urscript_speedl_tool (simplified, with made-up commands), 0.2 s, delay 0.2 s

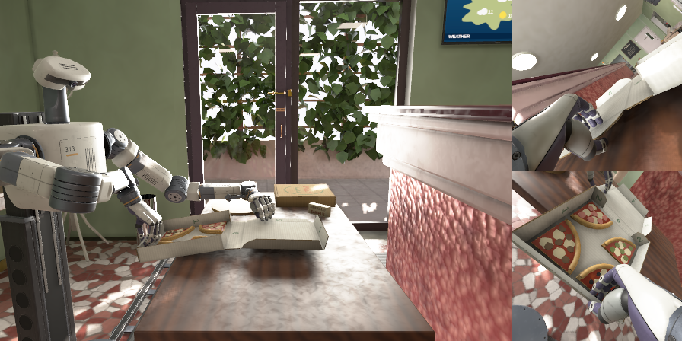R -369 438 1102, -19 98 -2, 98 19 3, 6, tips 16 35 124, 22 55 126, 4 55 125, -13 53 121, -28 52 109. L 22 431 1290, 28 71 -65, -16 70 69, 26, tips 15 -21 124, 21 -61 126, 4 -63 125, -12 -63 121, -27 -63 109. Base. Camera 1282, 0 18 98, 100 1 0

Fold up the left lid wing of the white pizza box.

right: speedl(in_tool([0.000, 0.000, 0.000, 0.00, 0.00, 0.00]), a=5)
right: rq_move(255)
right: set_thumb([0.000, 0.000, 0.000])
right: set_index([0.000, 0.000, 0.000])
right: set_middle([0.000, 0.000, 0.000])
right: set_ring([0.000, 0.000, 0.000])
right: set_little([0.000, 0.000, 0.000])
left: speedl(in_tool([-0.001, 0.012, 0.003, 0.00, 0.00, 0.00]), a=5)
left: rq_move(193)
left: set_thumb([0.000, 0.000, 0.000])
left: set_index([0.000, -0.017, -0.004])
left: set_middle([0.000, 0.013, 0.000])
left: set_ring([0.000, 0.014, 0.000])
left: set_little([0.000, 0.013, 0.000])
set_base([0.000, 0.000, 0.00])
